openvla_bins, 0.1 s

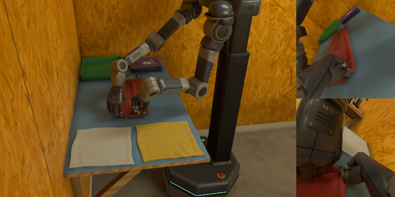R -140 78 1354, 1 86 51, -11 50 -86, 0, tips 15 39 123, 21 48 125, 3 47 125, -13 47 122, -27 49 109. L -21 68 1370, -1 85 53, 40 48 -78, 0, tips 15 -46 125, 23 -59 126, 4 -58 126, -13 -50 122, -28 -52 109. Base. Camera 1564, -1 -87 -50

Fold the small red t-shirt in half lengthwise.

128 122 127 127 127 127 0 128 128 128 128 128 128 128 128 128 128 128 128 128 128 128 127 122 127 127 129 127 0 128 128 128 128 128 128 128 128 128 128 128 128 128 128 128 128 128 128
